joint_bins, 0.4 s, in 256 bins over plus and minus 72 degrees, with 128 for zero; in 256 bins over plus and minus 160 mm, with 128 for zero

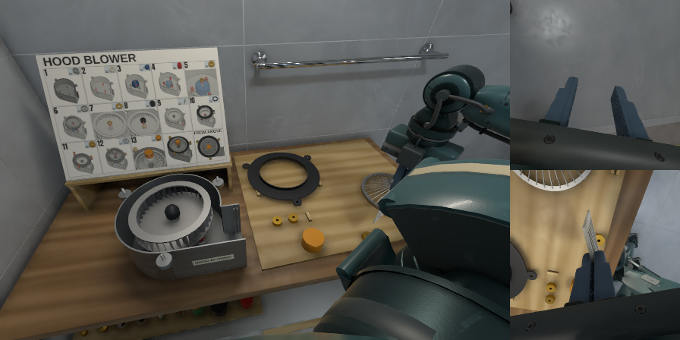R joints 94 128 -85 127 -88 98 -90, 172 -513 973, 0 -1 -100, -100 3 0, 2. L joints -11 30 -89 29 -66 16 -151, -144 376 396, -42 -9 -90, -75 59 29, 41. Torso joints 375. Base. Head -40 40. Camera 95 -54 1313, 59 -49 -64, -64 -77 0

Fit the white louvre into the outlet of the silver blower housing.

127 107 134 142 135 130 136 1 128 129 127 129 128 128 129 95 127 128 128 128 128 128
